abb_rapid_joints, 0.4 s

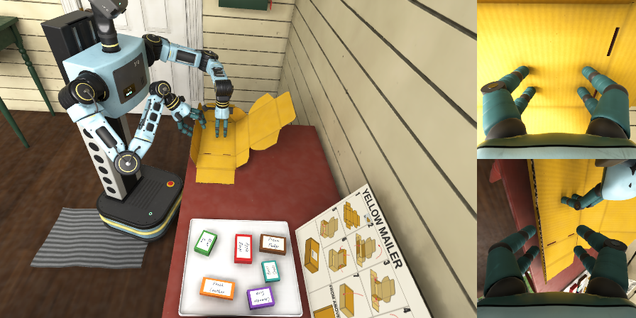R joints 36 15 -57 134 15 -111 51, 397 -1 871, 59 19 -79, 75 24 62, 58, tips 19 -38 131, 19 37 131, -19 37 131, -19 -37 131. L joints 69 36 -74 100 74 -96 -12, 468 123 797, 0 0 -100, -30 95 0, 77, tips 19 45 131, 19 -48 131, -19 -43 131, -19 43 131. Torso joints 581. Base. Camera 799 -848 1594, -17 70 -69, 95 30 8
T_ROB_R: MoveAbsJ [36.3,15.5,-57.1,134.5,14.7,-110.8,50.8], vmax, fine, tool0;
T_ROB_R: g_MoveTo 58.2;
T_ROB_R: Set_thumb [18.9,-37.5,131.2];
T_ROB_R: Set_index [18.6,36.9,130.9];
T_ROB_R: Set_middle [-18.6,36.7,130.7];
T_ROB_R: Set_ring [-18.6,-37.4,131.3];
T_ROB_L: MoveAbsJ [69.5,35.7,-74.3,99.6,73.9,-96.0,-11.6], vmax, fine, tool0;
T_ROB_L: g_MoveTo 76.7;
T_ROB_L: Set_thumb [18.7,45.0,131.1];
T_ROB_L: Set_index [18.6,-47.9,131.0];
T_ROB_L: Set_middle [-18.6,-42.8,130.8];
T_ROB_L: Set_ring [-18.6,43.3,131.1];
Set_torso [581.2];
Set_base [0.0,0.0,0.0];

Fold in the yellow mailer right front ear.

T_ROB_R: MoveAbsJ [36.3,15.6,-56.9,134.1,14.8,-110.4,50.6], vmax, fine, tool0;
T_ROB_R: g_MoveTo 58.5;
T_ROB_R: Set_thumb [18.9,-37.3,131.2];
T_ROB_R: Set_index [18.6,37.5,130.9];
T_ROB_R: Set_middle [-18.6,37.5,130.8];
T_ROB_R: Set_ring [-18.6,-37.5,131.2];
T_ROB_L: MoveAbsJ [68.7,35.9,-74.8,99.4,73.3,-95.0,-12.1], vmax, fine, tool0;
T_ROB_L: g_MoveTo 60.4;
T_ROB_L: Set_thumb [18.7,39.9,131.1];
T_ROB_L: Set_index [18.6,-38.1,131.3];
T_ROB_L: Set_middle [-18.6,-38.2,131.0];
T_ROB_L: Set_ring [-18.6,38.0,131.2];
